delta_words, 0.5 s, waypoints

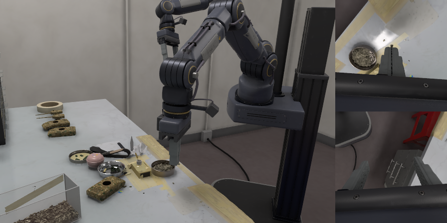R 22 173 1274, 16 93 -34, -55 -20 -81, 79. L 28 345 671, 0 100 0, -35 0 -94, 0. Camera 426, 1 31 95, 100 -3 0

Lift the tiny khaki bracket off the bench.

R left 21 down 30 near 122 tipnear 25 cw 19 tipright 15 close 56 L left 39 up 56 away 85 ccw 43
